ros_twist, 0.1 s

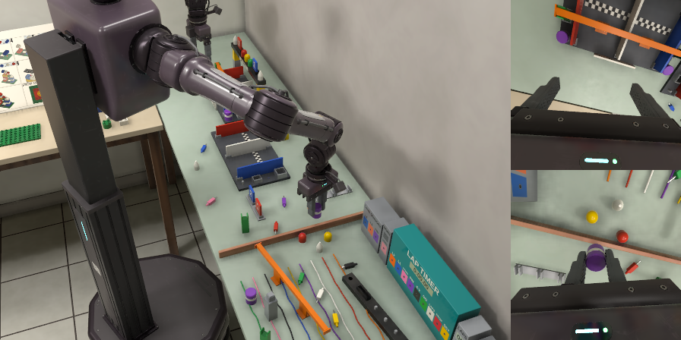R 337 -465 869, 0 0 -100, -100 5 0, 28. L 548 346 974, 0 0 -100, -18 -98 0, 110. Base. Camera -514 -1220 1963, 49 59 -64, 75 -66 -3

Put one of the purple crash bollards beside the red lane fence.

right_twist: {linear: {x: 0.031, y: 0.230, z: 0.025}, angular: {x: -0.01, y: 0.00, z: -0.16}}
right_gripper: {position: 0.018}
left_twist: {linear: {x: 0.000, y: 0.000, z: 0.000}, angular: {x: 0.00, y: 0.00, z: 0.00}}
left_gripper: {position: 0.110}
cmd_vel: {linear: {x: 0.000, y: 0.000}, angular: {z: 0.00}}
